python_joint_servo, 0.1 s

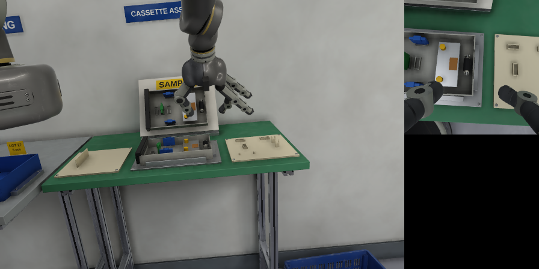R joints 62 58 65 126 111 -25 -83, 565 61 155, 32 40 -86, 79 -61 0, 71, tips 0 -49 175, 30 125 157, 0 45 177, -30 118 163. Torso joints 853. Base. Camera 48 -560 338, 59 75 -31, 76 -64 -8
arm.servo_j([1.076, 1.015, 1.128, 2.208, 1.932, -0.440, -1.446])
arm.gripper.move(0.071)
arm.move_thumb(0.000, -0.049, 0.175)
arm.move_index(0.030, 0.125, 0.157)
arm.move_middle(0.000, 0.045, 0.177)
arm.move_ring(-0.030, 0.118, 0.163)
torso.move(0.853)
base.move(0.000, 0.000, 0.000)

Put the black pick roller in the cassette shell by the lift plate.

arm.servo_j([1.149, 1.050, 1.144, 2.234, 1.902, -0.391, -1.499])
arm.gripper.move(0.070)
arm.move_thumb(0.000, -0.048, 0.174)
arm.move_ring(-0.030, 0.123, 0.159)
